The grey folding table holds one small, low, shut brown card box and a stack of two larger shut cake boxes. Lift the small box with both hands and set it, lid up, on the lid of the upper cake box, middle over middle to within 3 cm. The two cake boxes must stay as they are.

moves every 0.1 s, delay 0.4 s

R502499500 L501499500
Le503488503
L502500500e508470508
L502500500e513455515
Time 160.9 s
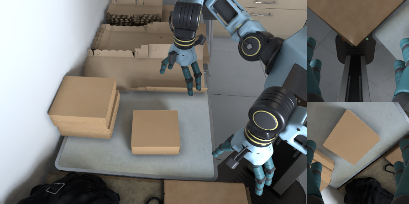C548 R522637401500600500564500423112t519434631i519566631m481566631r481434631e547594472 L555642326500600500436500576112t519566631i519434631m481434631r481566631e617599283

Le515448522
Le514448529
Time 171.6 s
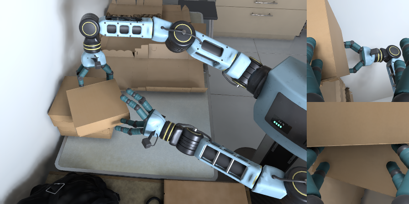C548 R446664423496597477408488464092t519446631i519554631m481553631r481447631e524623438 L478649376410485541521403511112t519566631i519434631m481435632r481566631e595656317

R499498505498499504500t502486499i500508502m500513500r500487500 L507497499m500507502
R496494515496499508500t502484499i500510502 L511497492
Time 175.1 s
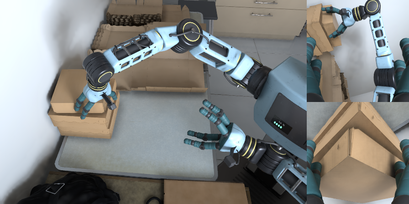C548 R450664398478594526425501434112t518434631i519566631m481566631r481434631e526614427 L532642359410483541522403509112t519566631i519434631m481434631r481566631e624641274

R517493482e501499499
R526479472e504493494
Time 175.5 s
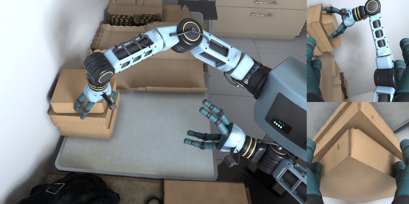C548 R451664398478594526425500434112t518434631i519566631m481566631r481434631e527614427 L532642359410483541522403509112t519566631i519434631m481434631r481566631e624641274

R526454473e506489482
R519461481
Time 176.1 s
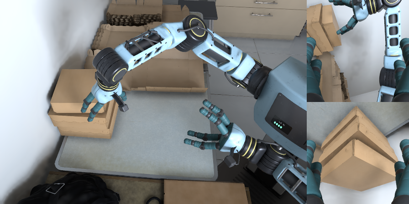C548 R462649385477594526425500434112t518434631i519566631m481566631r481434631e529610424 L532642359410483541523403509112t519566631i519434631m481434631r481566631e624641274

hold
hold
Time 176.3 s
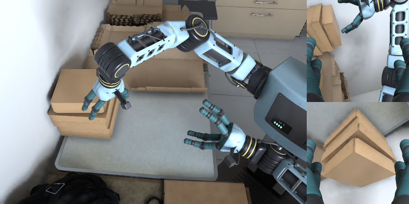C548 R463645383477594526425500434112t518434631i519566631m481566631r481434631e530608422 L532642359410483541523403509112t519566631i519434631m481434631r481566631e624641274

hold
hold
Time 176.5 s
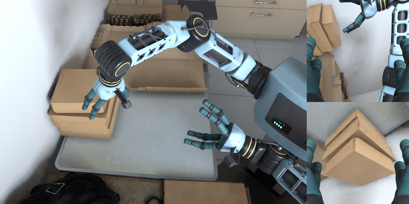C548 R464644383477594526425500434112t518434631i519566631m481566631r481434631e530608421 L532642359410483541523403509112t519566631i519434631m481434631r481566631e624641274

hold
hold
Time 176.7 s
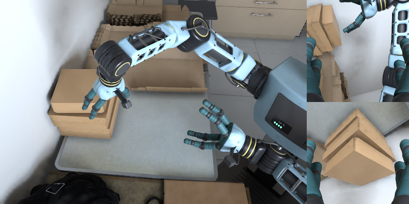C548 R464644383477594526425500434112t518434631i519566631m481566631r481434631e530608421 L532642359410483541523403509112t519566631i519434631m481434631r481566631e624641274

hold
hold
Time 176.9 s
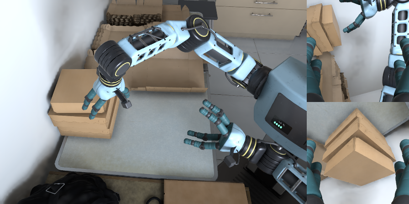C548 R464644383477594526425500434112t518434631i519566631m481566631r481434631e530608421 L532642359410483541523403509112t519566631i519434631m481434631r481566631e624641274

hold
hold
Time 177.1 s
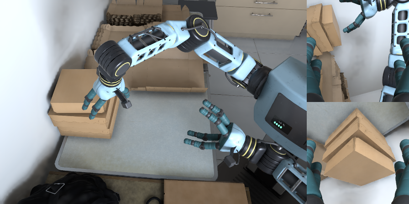C548 R464644383477594526425500434112t518434631i519566631m481566631r481434631e530608421 L532642359410483541523403509112t519566631i519434631m481434631r481566631e624641274

hold
hold
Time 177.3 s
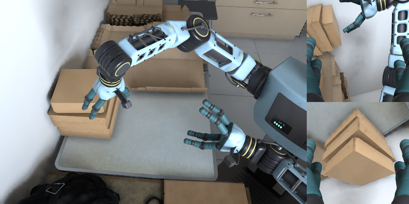C548 R464644383477594526425500434112t518434631i519566631m481566631r481434631e530608421 L532642359410483541523403509112t519566631i519434631m481434631r481566631e624641274

done
